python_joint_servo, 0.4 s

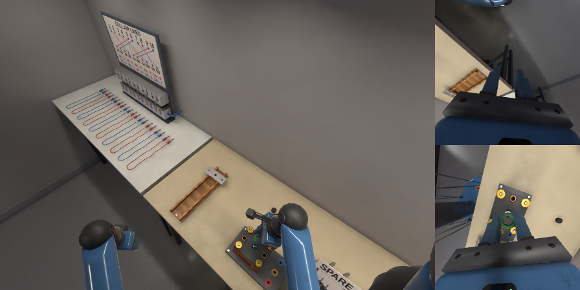R joints 5 -19 129 16 -105 108, 328 -177 1009, 9 26 -96, 95 -31 0, 32. L joints 15 -16 126 4 -101 -20, 360 274 1001, 18 -3 -98, 11 99 -1, 34. Torso joints 841. Base. Camera 108 -8 1765, 67 -7 -74, -11 -99 0
right.servo_j([0.090, -0.329, 2.251, 0.285, -1.840, 1.888])
right.gripper.move(0.032)
left.servo_j([0.261, -0.272, 2.198, 0.074, -1.758, -0.353])
left.gripper.move(0.034)
torso.move(0.841)
base.move(0.000, 0.000, 0.000)

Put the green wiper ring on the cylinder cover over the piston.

right.servo_j([0.088, -0.342, 2.198, 0.293, -1.779, 1.881])
right.gripper.move(0.000)
